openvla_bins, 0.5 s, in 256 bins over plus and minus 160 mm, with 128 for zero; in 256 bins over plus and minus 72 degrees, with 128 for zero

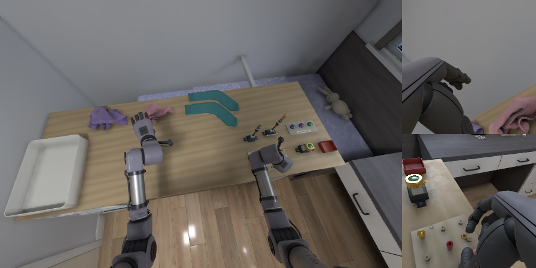R 423 134 815, 16 1 99, 81 57 -14, 11, tips 15 28 108, 23 65 110, 5 44 74, -11 40 66, -27 38 59. L -262 -41 745, -30 -9 95, 31 93 18, 96, tips 15 12 123, 26 -105 124, 5 -106 125, -16 -106 122, -40 -102 103. Base. Camera 1673, 0 -43 -90

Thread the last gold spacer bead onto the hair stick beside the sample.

149 159 147 126 134 142 30 128 128 128 128 128 128 128 128 128 128 128 128 128 128 128 128 128 128 128 128 128 255 128 128 128 128 128 128 128 128 128 128 128 128 128 128 128 128 128 128
